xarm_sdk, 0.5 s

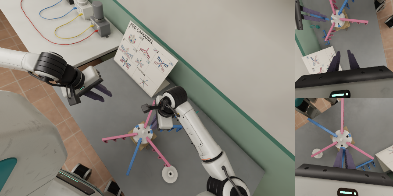R 454 -180 194, -7 6 -100, 89 46 -3, 11. L 445 62 280, 34 -30 -89, -72 53 -46, 30. Base. Camera 209 -156 832, 50 8 -86, 40 -90 14
right.set_servo_cartesian([453.7, -180.5, 194.1, -178.1, -5.0, 117.4])
right.set_gripper_position(72)
left.set_servo_cartesian([445.1, 61.7, 279.7, -152.9, -2.0, -127.5])
left.set_gripper_position(201)
base.move(0.0, 0.0, 0.0)

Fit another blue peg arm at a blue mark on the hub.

right.set_servo_cartesian([442.6, -181.8, 164.8, -180.3, 0.1, 124.5])
right.set_gripper_position(0)
left.set_servo_cartesian([445.0, 61.7, 279.7, -152.9, -2.0, -127.5])
